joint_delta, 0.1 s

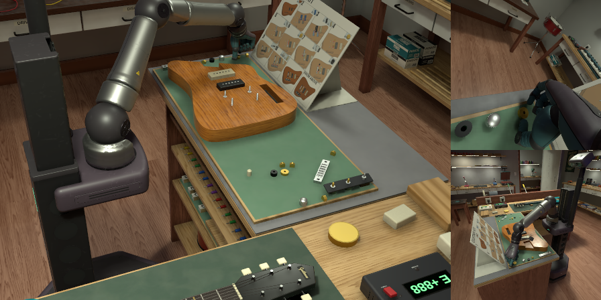R joints -45 53 -26 58 -136 -41 143, 636 421 874, 0 0 -100, 69 72 0, 17, tips 16 24 106, 17 70 107, 6 44 75, -10 41 66, -21 39 59. Torso joints 558. Base. Camera -184 -1321 1831, 33 74 -58, 92 -39 2

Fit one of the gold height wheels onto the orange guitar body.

R501506504506506511493499t500500499i500500501m500500500r500500500l500500500 B500500500
